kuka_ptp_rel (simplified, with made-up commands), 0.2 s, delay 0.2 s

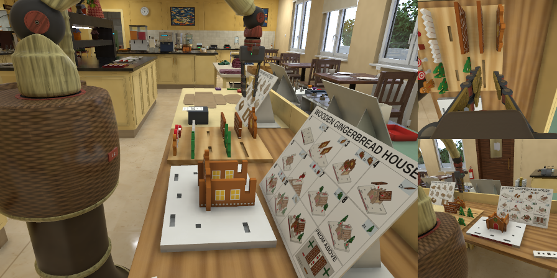R joints -34 38 21 68 0 53 -66, 619 398 240, -1 -1 -100, 98 18 -1, 27. Torso joints 348. Base. Camera 594 -718 445, -12 93 -35, 99 13 1

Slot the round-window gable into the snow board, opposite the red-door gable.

PTP_REL {A1 -2.06, A2 7.02, A3 -3.34, A4 -7.77, A5 0.01, A6 4.08, A7 2.05}
